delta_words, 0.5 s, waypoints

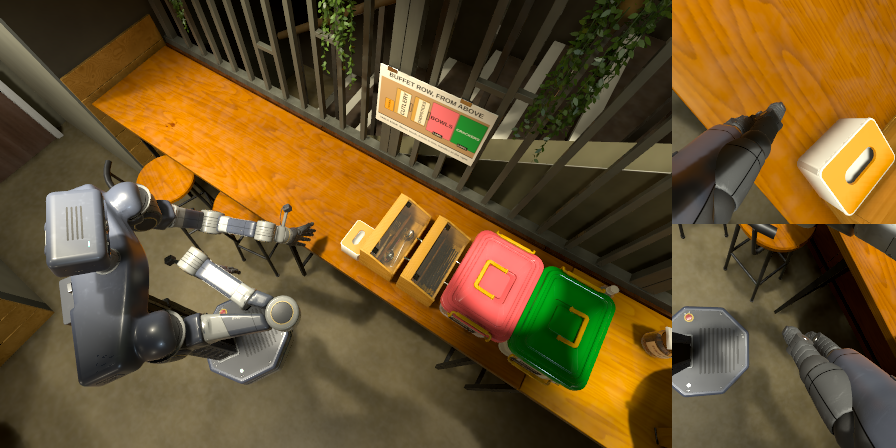R -466 1163 292, -12 81 -57, 18 59 79, 30, tips 55 104 74, 27 143 97, 4 154 101, -18 145 97, -40 123 85. L -117 1241 501, 88 39 -26, 16 -77 -61, 28, tips 55 -104 74, 26 -141 100, 5 -154 102, -18 -144 98, -40 -123 85. Base. Camera 1391, -4 91 42, 100 4 0

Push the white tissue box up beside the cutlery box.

done
